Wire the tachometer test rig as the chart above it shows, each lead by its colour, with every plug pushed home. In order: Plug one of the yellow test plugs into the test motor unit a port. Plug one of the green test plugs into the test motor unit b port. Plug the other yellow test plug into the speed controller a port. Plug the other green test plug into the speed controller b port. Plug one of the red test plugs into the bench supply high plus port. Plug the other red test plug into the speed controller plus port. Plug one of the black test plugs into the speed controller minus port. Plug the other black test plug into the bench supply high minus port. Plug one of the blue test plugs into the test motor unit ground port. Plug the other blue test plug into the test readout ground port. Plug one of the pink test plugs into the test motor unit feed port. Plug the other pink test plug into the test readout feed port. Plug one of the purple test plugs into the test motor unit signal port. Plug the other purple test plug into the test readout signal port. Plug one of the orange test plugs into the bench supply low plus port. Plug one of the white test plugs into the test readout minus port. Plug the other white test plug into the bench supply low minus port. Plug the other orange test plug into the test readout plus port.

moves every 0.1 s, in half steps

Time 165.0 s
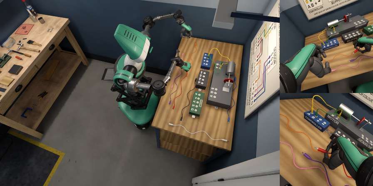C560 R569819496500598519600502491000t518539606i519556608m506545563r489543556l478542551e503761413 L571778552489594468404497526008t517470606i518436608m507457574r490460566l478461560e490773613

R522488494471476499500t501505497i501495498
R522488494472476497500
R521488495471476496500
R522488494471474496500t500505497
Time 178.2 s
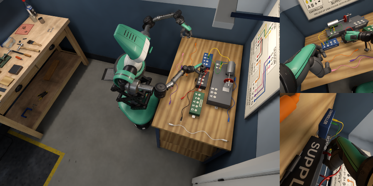C560 R612818481584537460544498590001t516535606i518556609m507545563r489543556l478541551e506779417 L571777552489594468404497526008t517470606i518436608m507457574r490460566l478461560e490773613

R495508494
R498508493
R500508497
R501498498
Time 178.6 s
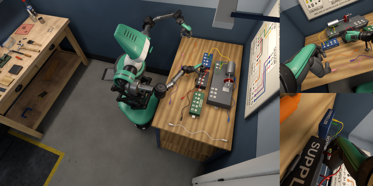C560 R611818481584537460544497590000t517536606i518557610m507545563r489543556l478541551e506779417 L571777552489594468404497526008t517470606i518436608m507457574r490460566l478461560e490773613

R501478498e502476501
R501470498e501472498
R500472500
hold
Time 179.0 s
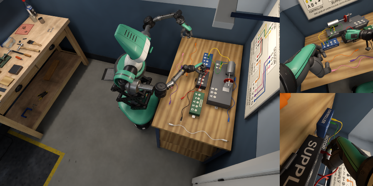C560 R612815481583538460544498590001t521535607i519556609m507545563r489543556l478541551e506776417 L571778552488594468404497526008t517470606i518436608m507457574r490460566l478461560e490773613

hold
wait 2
Rt498509495i502491494
Rt499503498i500497498
Rt500499500i500501500
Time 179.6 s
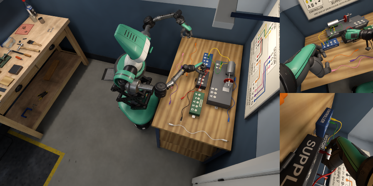C560 R612814481584537460544498590001t521535607i519555609m507545563r489543556l478541551e506776417 L571778552489594468404497526008t517470606i518436608m507457574r490460566l478461560e490773613

Rt500498500
Rt500498500i500503500
Rt500497500
Rt500497500i499504500
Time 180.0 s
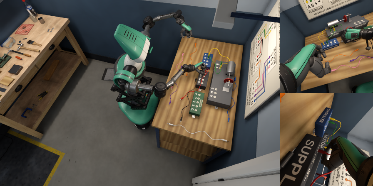C560 R612813481584537460544498590004t521532607i519558609m507545563r489543556l478541551e506775417 L571778552489594468404497526008t517470606i518436608m507457574r490460566l478461560e490773613

Rt499499500i499504500m500499503r500499502l500499501
Rt498501499i500503499m500498507r500499503l500499503
Rt497502499i500501499m500498507r500498506l501498507
R497500500m500499507r500499504
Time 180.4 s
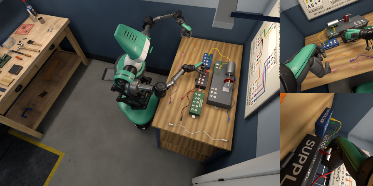C560 R612813481584537460544498590005t519532606i518561608m507543569r490542559l478540554e506775417 L571778552489594468404497526008t517470606i518436608m507457574r490460566l478461560e490773613

R488494506m500500505l501500503
R475486511r500500502l500500502 L499500494
R459474519l500500502 L498508476500504500500
R446466520500502503500t500497500i500503499r500500502 L494518454500510500500
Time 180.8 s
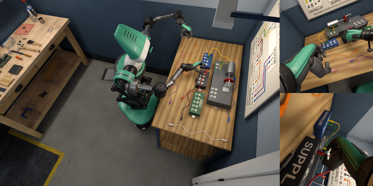C560 R607811483584537460544498590004t518533606i518561608m507543573r490541563l478539558e505774415 L571778550488594468404497527008t517470606i518436608m507457574r490460566l478461560e491773613

R440462508502506507500m500500501r500500502 L494528426500514500500
R438462490505510511500i500502500 L493534408497516500500
R439468465508516516500e481466461 L491536397497518500500
R442474443510522520500r500499501e476466455 L491538394497518500500
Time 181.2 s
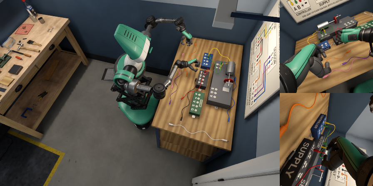C560 R594804481578544456550498587009t518530606i518564608m507543574r490541565l478539559e503768409 L570785533484594469408497538008t517470606i518436608m507457574r490460566l478461560e498772611

R445480430512526521500e473472453 L491538394500518500500
R444482427513528522500e469478450 L492538395500518500500
R443480426515528523500e467482451 L492538395498518499500
R443480426518528523500e464484451 L492540395497518500500
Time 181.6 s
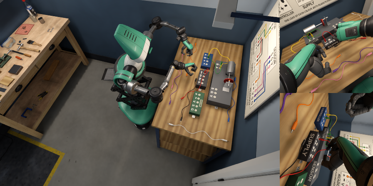C560 R581801466561560448565498576009t518530606i518564608m507543574r490540566l478539559e496763398 L568793510480594471414497550008t517470606i518436608m507457574r490460566l478461560e512772605

R444482424519528521500e459486451 L492538395498518499500
R444482424517528520500 L492538395498518499500
R445480426519528519500 L491538394498518499500
R445482426521528518500 L492540395499518502500e565504431
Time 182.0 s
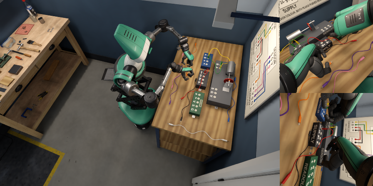C560 R570798453544572447577499563009t518530606i518564608m507543574r490540566l478539559e487761387 L567800491476593473420497560008t517470606i518436608m507457574r490460566l478461560e527773593

R445482426523528517500 L492538395499518502500
R444480424521528515500 L494536396498518499500
R444482424521528515500 L491540397498518499500
R444482424524528515500e432500458 L492538395498518499500
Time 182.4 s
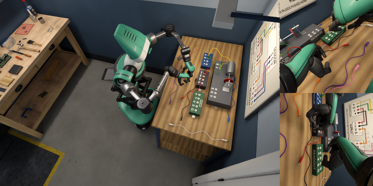C560 R557794436524586454589499545009t518530606i518564608m507543574r490540566l478539559e475762377 L565810466471593477431497572008t517470606i518436608m507457574r490460566l478461560e539775576

R444482424525528513500e428498463 L494538396498518499500
R444480424525528510500 L494538396498518499500
R444482424525528510500 L495540405498516499500e523514410
R445482426526528509500 L496540418498514499500e515514422
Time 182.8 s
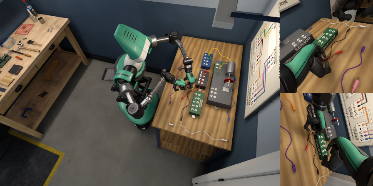C560 R544791420509594467596500526009t518530606i518564608m507543574r490540566l478539559e458763369 L563818445468593480441497581008t517470606i518436608m507457574r490460566l478461560e546779557

R444480427525528506500 L498536444498510499500e507514446
R444480427525528506500 L500530470
R443480429525528506500 L501518488500502500500
R444482427525528503500
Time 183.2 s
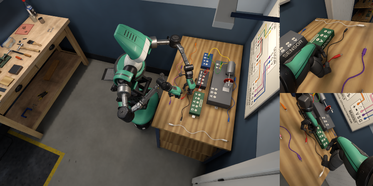C560 R532787405500599485600501506009t518530606i518564608m507543574r490540566l478539559e441766365 L563825436467593482445497584008t517470606i518436608m507457574r490460566l478461560e547782548

R444482427526526502500
R444482427524526500500
R443482426526528499500
R444482427526528499500
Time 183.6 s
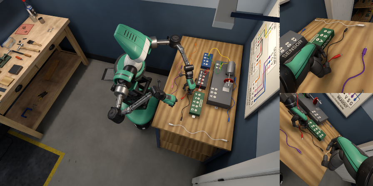C560 R520784390499600504599501487009t518530606i518564608m507543574r490540566l478539559e422769366 L563825436467593482445497584008t517470606i518436608m507457574r490460566l478461560e547782548

R444482427525526496500
R444482427524526495500
R444482427525526493500
R448482432525526493500e449518519
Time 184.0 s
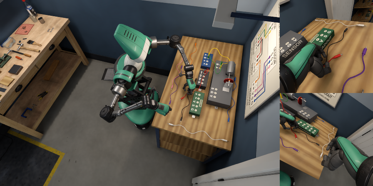C560 R509780376506597523595502468009t518530606i518564608m507543574r490540566l478539559e407772370 L563825436467593482445497584008t517470606i518436608m507457574r490460566l478461560e547782548

R455486443519522494500
R466490458514516495500
R482494477507508498500
hold
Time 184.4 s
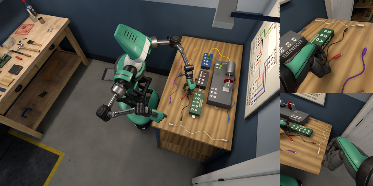C560 R502778367513594532590502457009t518530606i518564608m507543574r490540566l478539559e401775373 L563825436467593482445497584008t517470606i518436608m507457574r490460566l478461560e547782548

hold
hold
hold
L491502491
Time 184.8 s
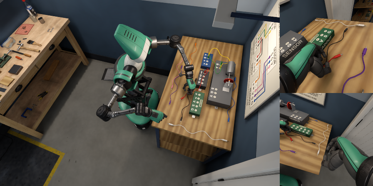C560 R502778367513594532590502457009t518530606i518564608m507543574r490540566l478539559e401775373 L563825436467593482445497584008t517470606i518436608m507457574r490460566l478461560e547782548

L486508482
L480516473498500499500
L480524470
L483530475
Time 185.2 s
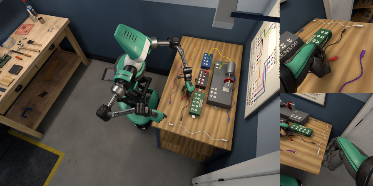C560 R502778367513594532590502457009t518530606i518564608m507543574r490540566l478539559e401774373 L560828431468593481445498584008t517470606i518436608m507457574r490460566l478461560e547783544

L487532483
L493530492
L497526498
L500520500
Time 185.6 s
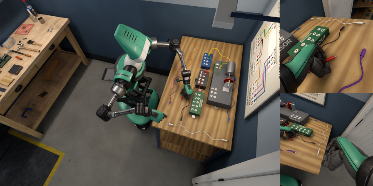C560 R502778367513594532590502457009t518530606i518564608m507543574r490540566l478539559e401774373 L558835429467593481445497584008t517470606i518436608m507457574r490460566l478461560e547786542

L500514500
hold
hold
hold
Lt500498500i500502501
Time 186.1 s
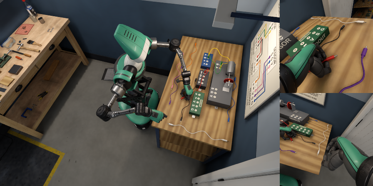C560 R502778367513594532590502457009t518530606i518564608m507543574r490540566l478539559e401774373 L558836429468593481445498584008t518470606i518436607m507457574r490460566l478461560e547787542

Lt500495500i500504501
hold
Li501504500
Li501504500
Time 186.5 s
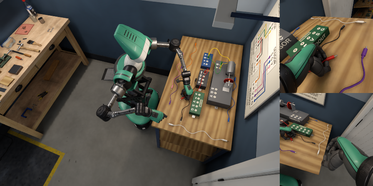C560 R502778367513594532590502457009t518530606i518564608m507543574r490540566l478539559e401774373 L558836429468593481445498584001t518465606i518441607m507457574r490460566l478461560e547787542

Lt500499500i501504500
Lt500498501i500504501
Lt500502500i499500500
Lt500499499i500501499m500500499r500500499l501500499
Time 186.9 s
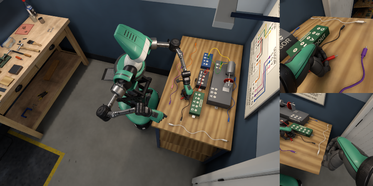C560 R502778367513594532590502457009t518530606i518564608m507543574r490540566l478539559e401774373 L558836429468593481445498584000t518465606i519443607m507457574r490460566l478461560e547787542

Lt500496497i500504497m500500497r500500497l501500497
L500504503t500493497i501506497
L500498503i501506498m500500497r500500497
L500492503m500500497r500500497l501499497
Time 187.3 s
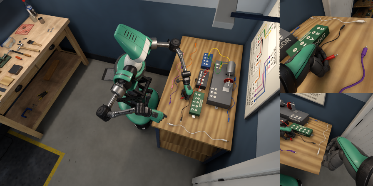C560 R502778367513594532590502457009t518530606i518564608m507543574r490540566l478539559e401775373 L558836429468593481445498584000t518463605i519445606m507457571r490460563l479461557e547787542

L500480500m500500497e502486501
L500470500t500498499i500503499m500500497r500500497e503480500
L500456500t500498500i500502500m500500497r500500497l500500498
L499450502m500500497
